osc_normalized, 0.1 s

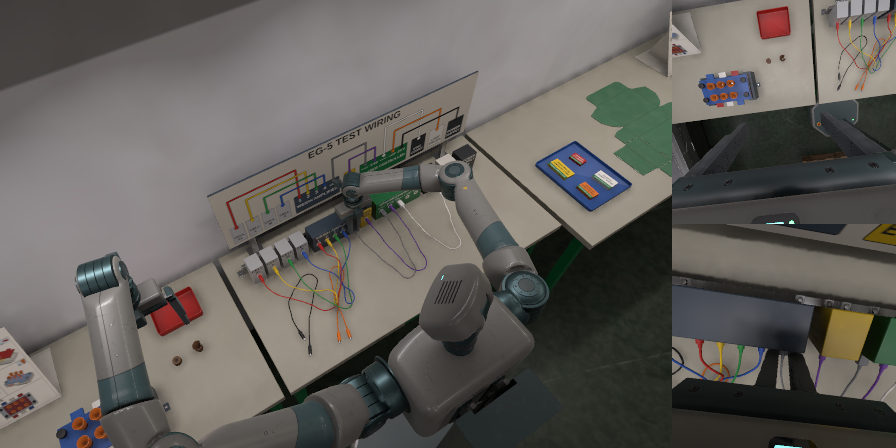R 705 -150 54, 0 0 -100, -1 -100 0, 16. L 428 551 542, 0 0 -100, 0 -100 0, 128. Base. Camera -138 386 1513, 50 -28 -82, -53 -85 -4

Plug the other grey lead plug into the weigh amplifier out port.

[0.002, 0.003, 0.000, 0.000, 0.000, 0.000, 0.52, 0.000, 0.000, 0.000, 0.000, 0.000, 0.000, -1.00, 0.000, 0.000, 0.000]
